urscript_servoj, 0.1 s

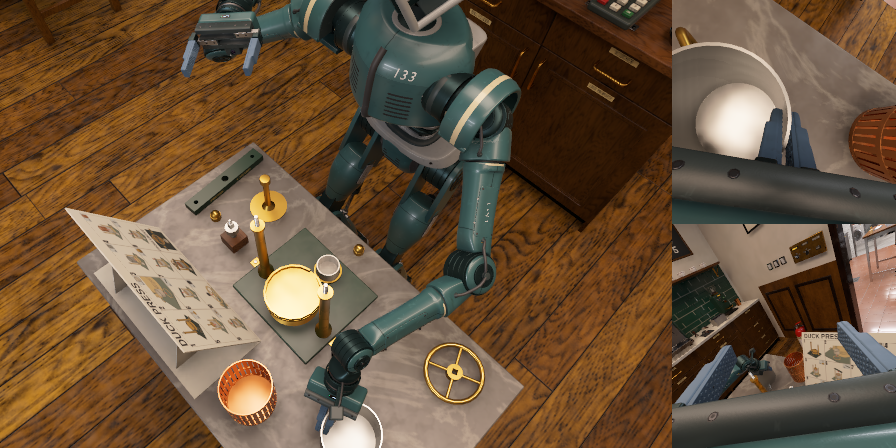R joints 49 45 -5 141 -117 71 39, 419 -149 507, 78 62 -7, 60 -78 -20, 110. L joints 45 35 -35 67 -151 68 36, 649 390 71, 51 20 -84, 36 -93 0, 6. Torso joints 401. Base. Camera 782 502 1178, -38 -34 -86, -72 70 4
servoj([0.8511, 0.7799, -0.0849, 2.4598, -2.0358, 1.2386, 0.6855]) # right
rq_move(0) # right
servoj([0.7843, 0.6116, -0.6123, 1.1702, -2.6379, 1.1791, 0.6361]) # left
rq_move(241) # left
set_torso([0.401])
set_base([0.000, 0.000, 0.0000])

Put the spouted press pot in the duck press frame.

servoj([0.8453, 0.7836, -0.0751, 2.4640, -2.0302, 1.2375, 0.6852]) # right
servoj([0.8212, 0.6387, -0.6103, 1.2587, -2.6072, 1.2658, 0.6095]) # left
rq_move(254) # left
set_base([0.000, 0.000, 0.0001])
